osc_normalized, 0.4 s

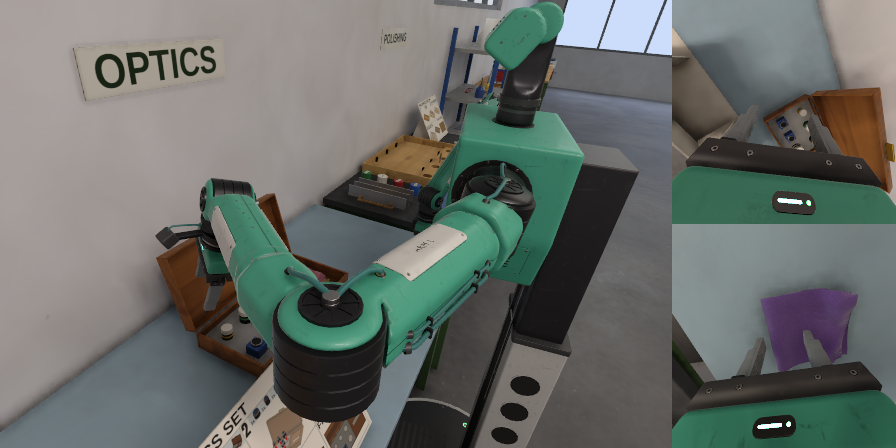R 210 -469 29, 1 2 -100, 15 99 2, 56. L 551 364 332, 31 0 -95, 68 -70 22, 74. Base. Camera 142 883 829, 25 -84 -48, -95 -32 6

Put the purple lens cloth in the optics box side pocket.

[-0.006, 0.002, -0.106, 0.000, 0.000, 0.000, -0.01, 0.000, 0.000, 0.000, 0.000, 0.000, 0.000, -0.35, 0.000, 0.000, 0.000]
